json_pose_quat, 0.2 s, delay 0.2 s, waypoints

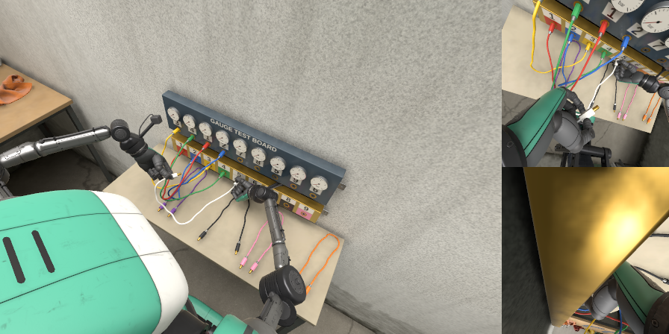R 600 115 93, 33 94 -6, -10 -3 -99, 0, tips 13 39 104, 18 63 107, 6 45 62, -10 43 56, -22 42 51. L 370 223 268, -22 -85 -48, -51 -32 80, 3, tips 20 -35 106, 18 -60 107, 6 -45 62, -10 -44 56, -22 -42 51. Base. Camera 45 -202 967, 58 26 -77, 50 -86 8
{"right": {"position": [0.600, 0.115, 0.093], "rotation": [0.680, -0.712, 0.154, -0.086], "gripper": 0.000, "thumb": [0.013, 0.039, 0.104], "index": [0.018, 0.063, 0.107], "middle": [0.006, 0.045, 0.062], "ring": [-0.010, 0.043, 0.056], "little": [-0.022, 0.042, 0.051]}, "left": {"position": [0.370, 0.223, 0.268], "rotation": [0.509, 0.810, -0.288, 0.047], "gripper": 0.003, "thumb": [0.020, -0.035, 0.106], "index": [0.018, -0.060, 0.107], "middle": [0.006, -0.045, 0.062], "ring": [-0.010, -0.044, 0.056], "little": [-0.022, -0.042, 0.051]}, "base": [0.000, 0.000, 0.000]}

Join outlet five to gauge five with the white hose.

{"right": {"position": [0.596, 0.113, 0.091], "rotation": [0.680, -0.712, 0.151, -0.089], "gripper": 0.004, "thumb": [0.013, 0.036, 0.104], "index": [0.018, 0.066, 0.106], "middle": [0.006, 0.045, 0.063], "little": [-0.022, 0.041, 0.052]}, "left": {"position": [0.372, 0.223, 0.267], "rotation": [0.509, 0.810, -0.288, 0.045], "gripper": 0.000, "thumb": [0.021, -0.045, 0.102], "index": [0.021, -0.049, 0.100], "middle": [0.006, -0.046, 0.062], "ring": [-0.010, -0.043, 0.055]}}
